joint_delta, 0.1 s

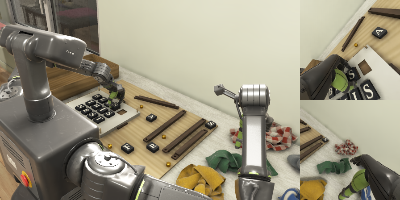R joints 77 69 -42 103 -105 93 -154, 481 -387 219, 0 0 -100, 100 0 0, 96, tips 15 -12 123, 21 106 124, 4 106 125, -13 107 122, -28 104 102. L joints 105 54 -109 115 63 -72 64, 486 241 49, -10 14 -98, -99 -1 10, 24, tips 15 -20 124, 15 -73 125, 6 -45 62, -10 -42 56, -22 -42 51. Torso joints 300. Base. Camera -211 -552 724, 66 54 -52, 66 -75 5

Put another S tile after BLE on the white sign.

L490501502501483514514485t501487497i502513497m500501501r500500500l500500500 B500500500
